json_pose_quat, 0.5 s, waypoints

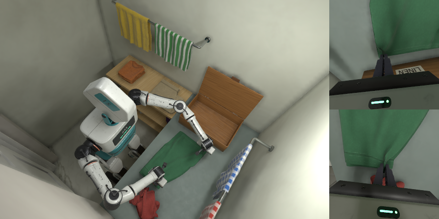R 450 -99 839, -1 -7 -100, 99 -14 0, 8. L 626 313 847, 4 25 -97, -99 16 0, 3. Base. Camera 583 -324 2303, -24 45 -86, 84 54 5
{"right": {"position": [0.450, -0.099, 0.839], "rotation": [0.022, 0.755, 0.655, -0.025], "gripper": 0.008}, "left": {"position": [0.626, 0.313, 0.847], "rotation": [0.097, -0.643, 0.755, 0.084], "gripper": 0.003}, "base": [0.000, 0.000, 0.000]}

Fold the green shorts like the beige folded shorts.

{"right": {"position": [0.452, -0.099, 0.825], "rotation": [0.023, 0.756, 0.654, -0.025], "gripper": 0.005}, "left": {"position": [0.631, 0.319, 0.827], "rotation": [0.100, -0.643, 0.755, 0.084], "gripper": 0.002}}
